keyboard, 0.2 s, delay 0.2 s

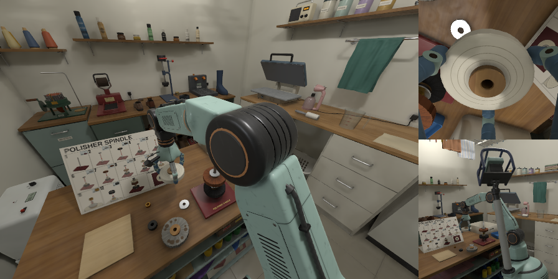R -161 443 432, -1 100 0, -46 0 89, 94, tips 0 -56 146, 47 27 146, -47 28 147. Base. Camera 613, 0 54 84, 100 0 0

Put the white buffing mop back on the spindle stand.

> d22 r39 w1 q4 x15
